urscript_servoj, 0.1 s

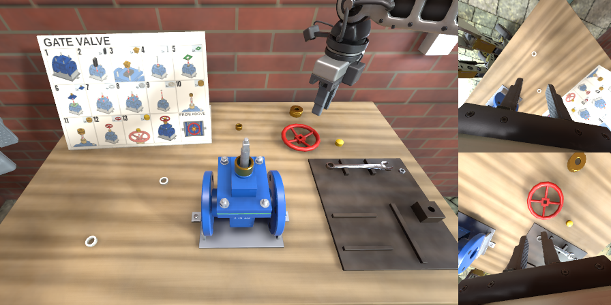R joints 103 35 -108 76 -77 82 -6, 535 -214 166, 0 0 -100, 70 -71 0, 24. L joints 145 73 -122 130 -65 97 -7, 301 284 274, 0 0 -100, 87 50 0, 43. Torso joints 354. Base. Head 0 49. Camera 118 0 477, 66 0 -75, 0 -100 0
servoj([1.7914, 0.6134, -1.8864, 1.3322, -1.3457, 1.4332, -0.1048]) # right
rq_move(199) # right
servoj([2.5363, 1.2759, -2.1368, 2.2609, -1.1429, 1.6946, -0.1154]) # left
rq_move(156) # left
set_torso([0.354])
set_base([0.000, 0.000, 0.0000])
set_head([0.0001, 0.8492])

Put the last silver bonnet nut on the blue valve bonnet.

servoj([1.7511, 0.7284, -1.8783, 1.3177, -1.3882, 1.4261, -0.5733]) # right
